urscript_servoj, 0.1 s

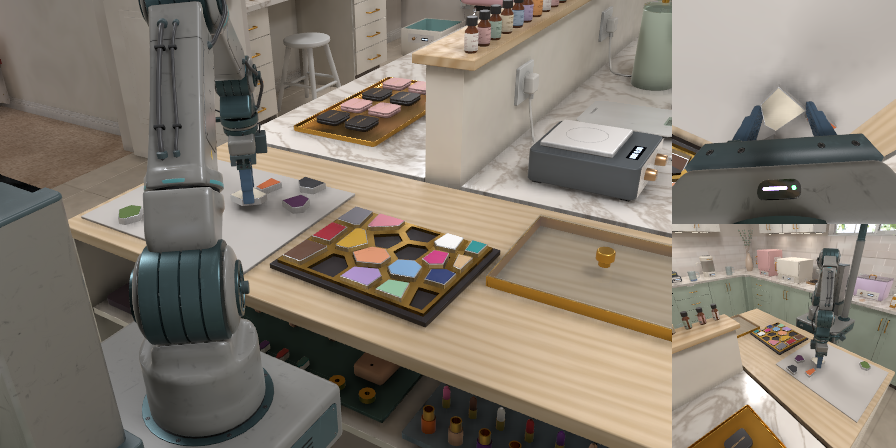R joints -38 36 -3 93 2 51 82, 506 320 38, 0 0 -100, 75 66 0, 63. Torso joints 478. Camera -382 -544 609, 71 53 -47, 57 -82 -5
servoj([-0.6650, 0.6281, -0.0597, 1.6271, 0.0431, 0.8905, 1.4373])
rq_move(110)
set_torso([0.478])

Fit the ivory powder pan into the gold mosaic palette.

servoj([-0.6376, 0.5759, -0.0404, 1.6714, 0.0256, 0.8973, 1.3483])
rq_move(133)
